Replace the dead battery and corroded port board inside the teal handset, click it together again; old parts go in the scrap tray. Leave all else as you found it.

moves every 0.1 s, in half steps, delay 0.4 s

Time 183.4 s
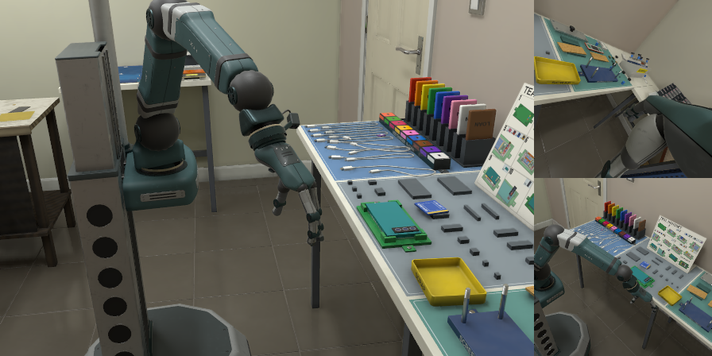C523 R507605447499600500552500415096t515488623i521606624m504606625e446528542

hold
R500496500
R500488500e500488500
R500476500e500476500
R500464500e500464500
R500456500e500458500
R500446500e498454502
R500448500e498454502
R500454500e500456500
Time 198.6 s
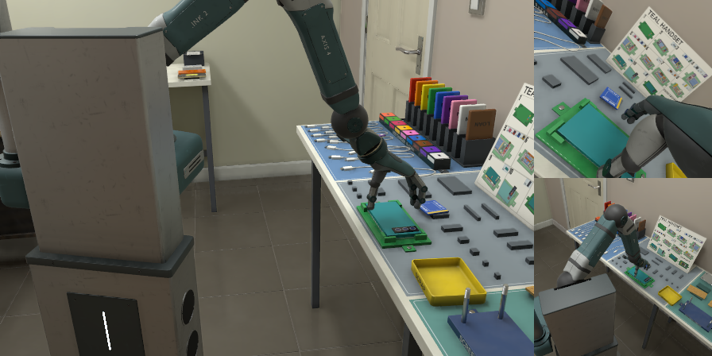C523 R566630512499600503599500510087t515497625i521597626m504599625e499499498

R500518502500498498500
R498524502
R498522502
R500520500
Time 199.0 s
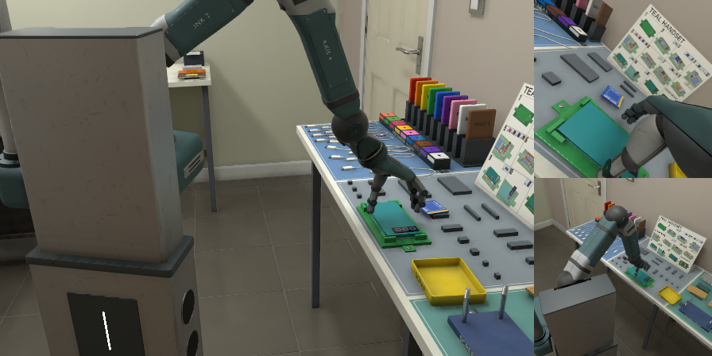C523 R566632512500600503599500510089t515495625i521598626m504599625e500500498

R502514500
R500510500
hold
R500502500
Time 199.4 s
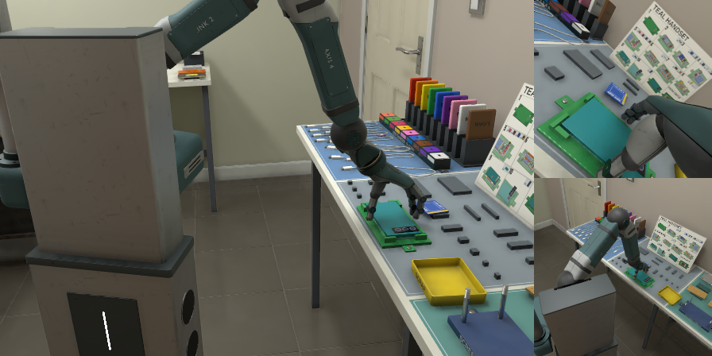C523 R566636512500600503599499511089t515495625i521598626m504599625e502503499

Rt500504500i500497500m500495500
hold
Rt500504500i500497500m500495500
Rt500503500i500497500m500495500
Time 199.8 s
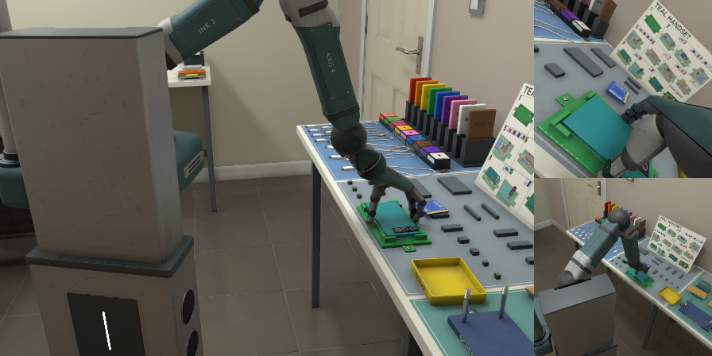C523 R566638512500600503599499511089t515495625i521598626m504599625e503505499

Rt500504500i500497500m500495500
Ri500497500m500495500
Rt500503500i500497500m500499500
Rt500498500
Ri500497500
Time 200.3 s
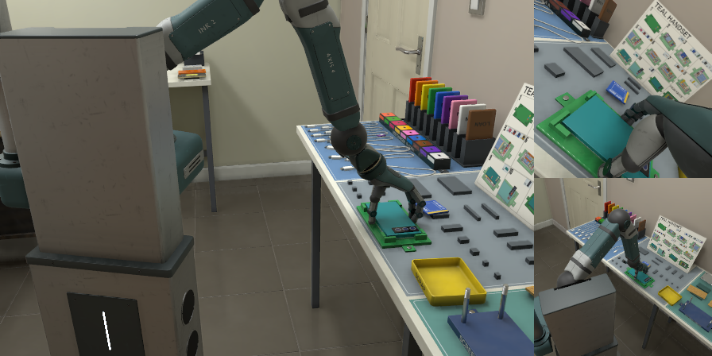C523 R566638512500600503599499511079t515500625i521594626m504593625e503505499

Rt500504500i500499500m500498500
Rt501517500i500492500m500494499
Rt501528499i500485500m500491499
Rt501530498i500482500m500489499
R500494500t501530497i499481499m500488499
R500490500
R500484500
R498486500i500481499
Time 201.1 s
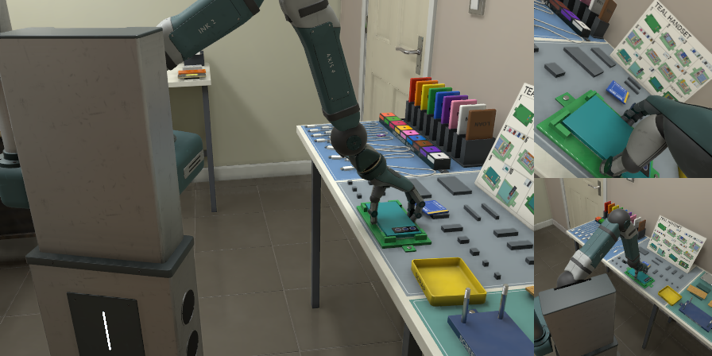C523 R566638512500600503599499511071t515504625i521590626m504590625e503505499

R500486500
R500482500
R500478500
R500478500
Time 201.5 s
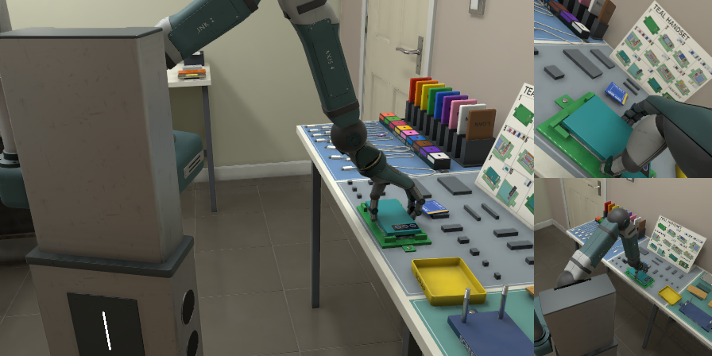C523 R566636512500600503599499511070t515504625i521589626m504590625e502504499

R500486500
hold
hold
hold
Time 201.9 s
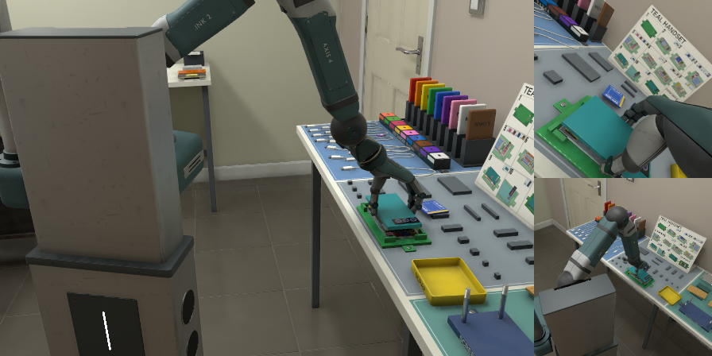C523 R566632512501600503599499511070t515504625i521589626m504590625e500501498

R506500511t501528497i499482499
R514500524502498500500t501527497i499483499m500489499
R523500541502496500500t501526498
R532498553502494502500t501526498i500484499m500490499
R538498566502492502500i500485500
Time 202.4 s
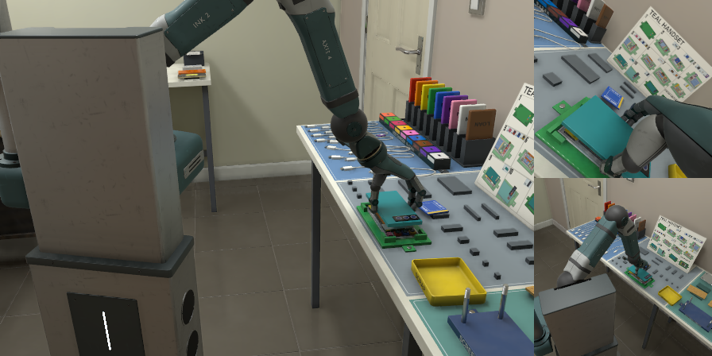C523 R566631512500600503599499511070t515504625i521589626m504590625e499500498

R544498578504492499500t501525498
R547498583504492499500
R547498585504492501500
R547498585504492501500
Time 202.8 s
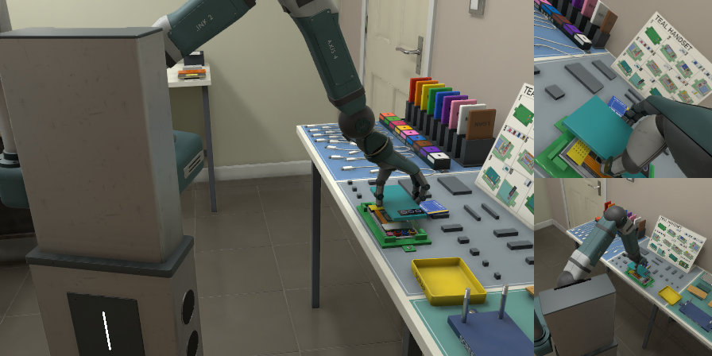C523 R572631521499600504599500514070t515504625i521589625m504589625e501502502

R549498585504494499500
R547498583504494499500
R544502580504496499500
R536516565504496499500
